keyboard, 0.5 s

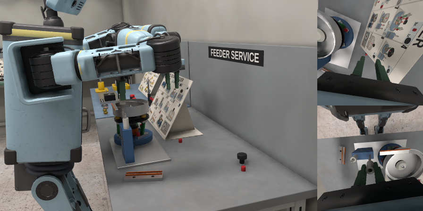R -160 238 1130, -1 100 0, -40 -1 92, 21. L 48 249 1335, 0 100 0, 92 0 39, 31. Base. Camera 494, -2 24 97, 100 6 0

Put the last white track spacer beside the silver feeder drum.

R> a1 f12 s1 x20
